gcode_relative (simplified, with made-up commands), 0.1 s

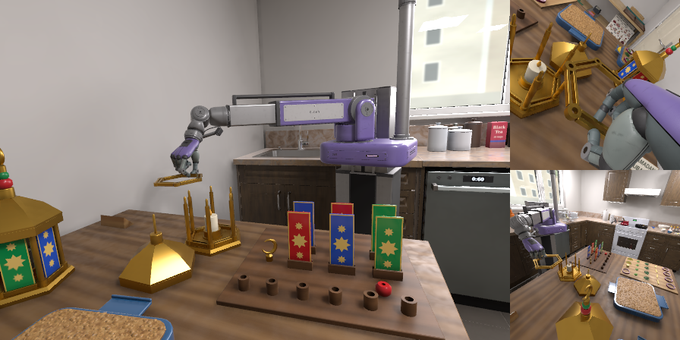R 668 -335 1014, 0 0 -100, 97 24 0, 0, tips 17 35 104, 20 60 104, 7 32 70, -8 29 64, -17 31 57. Base. Camera 1231 412 1200, -76 -62 -19, -62 78 -6

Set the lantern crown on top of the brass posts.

G91 G1 X0.8 Y23.8 Z5.3
